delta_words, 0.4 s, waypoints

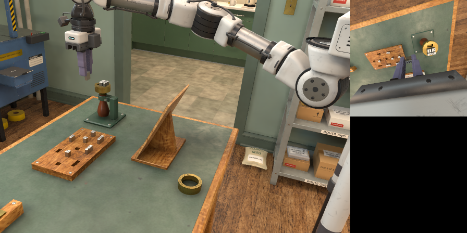R -245 304 884, 0 100 -1, 34 0 94, 17. Base. Camera 497, 3 44 90, 100 -8 0

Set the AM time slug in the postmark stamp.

R right 17 down 21 away 68 tipaway 0 close 17 B500500500
